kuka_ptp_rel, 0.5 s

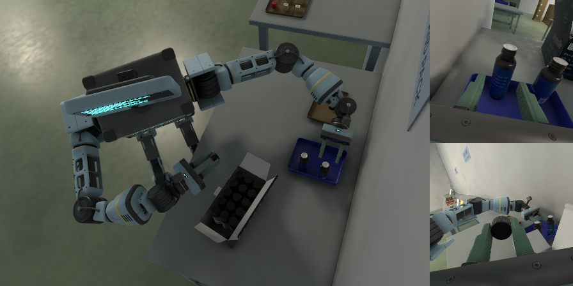R joints 113 12 -65 92 140 -40 127, 442 169 1096, -33 94 0, 94 33 -1, 29. L joints 142 95 -124 74 -6 61 -101, 494 585 879, 71 -65 -26, -68 -74 -1, 50. Torso joints 299. Base. Camera 991 154 2136, -50 3 -86, 31 94 -14

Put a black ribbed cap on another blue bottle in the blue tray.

R: GRIP(25.0)
L: PTP_REL {A1 -1.88, A2 -3.81, A3 -1.79, A4 1.95, A5 4.63, A6 -4.75, A7 -3.23}
